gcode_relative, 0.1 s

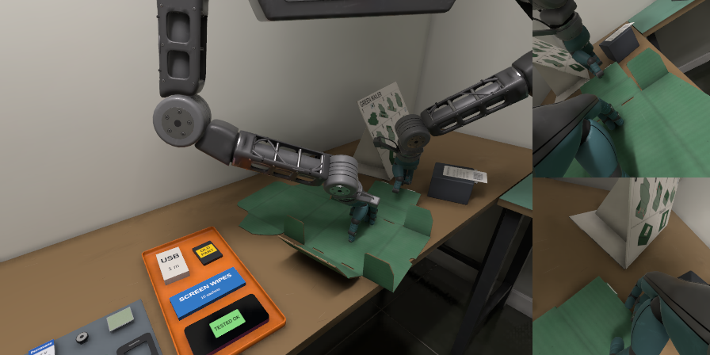R 157 -270 32, -18 12 -98, 80 -56 -22, 29, tips 16 17 107, 16 78 107, 6 44 74, -10 40 66. L 21 -101 16, -1 -1 -100, -65 76 0, 85, tips 15 3 124, 23 -96 125, 6 -98 124, -10 -41 64. Base. Camera -587 214 513, 88 -10 -46, -13 -99 -4

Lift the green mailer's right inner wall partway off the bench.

T1 G91 G1 X-3.6 Y3.3 Z8.1 A0.0 B0.0 C0.0 S26.6
T2 G91 G1 X0.0 Y0.0 Z0.0 A0.0 B0.0 C0.0 S84.3
